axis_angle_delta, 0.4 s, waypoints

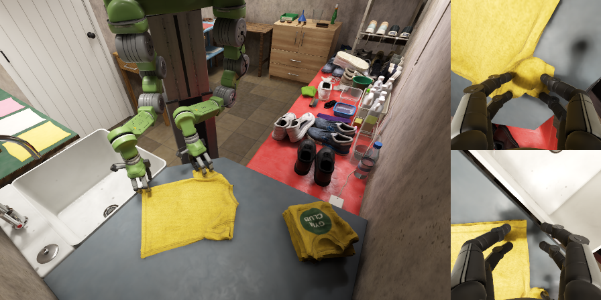R 376 -329 900, 0 0 -100, -99 16 0, 48, tips 18 -32 147, 18 32 147, -18 32 147, -18 -32 147. L 385 -75 886, 32 10 -94, -90 -29 -34, 46, tips 18 31 147, 18 -31 147, -18 -31 147, -18 32 147. Base. Camera 1034 -189 1621, -68 24 -69, 37 93 -5

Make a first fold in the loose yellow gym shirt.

right position: 0.0 0.0 0.0; gripper: 4.8; thumb: 0.0 0.0 0.0; index: 0.0 0.0 0.0; middle: 0.0 0.0 0.0; ring: 0.0 0.0 0.0
left position: -1.4 -0.2 0.9; rotation: -0.29 0.95 0.11 8.8; gripper: 4.9; thumb: 0.0 0.3 0.1; index: 0.0 0.2 0.0; middle: 0.0 0.2 0.0; ring: 0.0 0.0 0.0
base: 0.0 0.0 0.0
